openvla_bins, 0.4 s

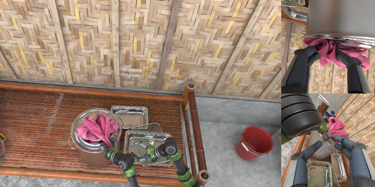R -43 333 1471, -91 -13 39, 10 -99 -10, 30, tips 0 -24 146, 12 23 146, -12 23 147. L -207 305 1591, -25 -42 87, -96 18 -20, 13, tips 0 16 146, 12 -16 147, -12 -14 146. Camera 1783, 7 -59 -80

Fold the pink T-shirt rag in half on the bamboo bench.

128 128 128 128 128 128 60 128 128 128 128 128 128 128 128 128 128 128 128 128 128 128 0 128 123 128 128 133 128 128 132 128
